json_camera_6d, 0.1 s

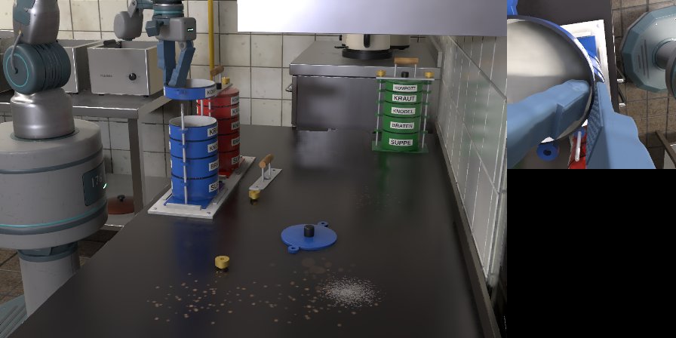R -178 -179 1285, 0 95 31, -80 -19 57, 4. Base. Camera 505, 0 -95 -32
{"arm": {"position": [-0.178, -0.179, 1.285], "rotation": [-0.602, 0.248, -0.759, -0.799, -0.190, 0.571], "gripper": 0.004}, "base": [0.000, 0.000, 0.000]}

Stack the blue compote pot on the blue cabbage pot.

{"arm": {"position": [-0.179, -0.189, 1.313], "rotation": [-0.602, 0.248, -0.759, -0.799, -0.188, 0.572], "gripper": 0.000}, "base": [0.000, 0.000, 0.000]}
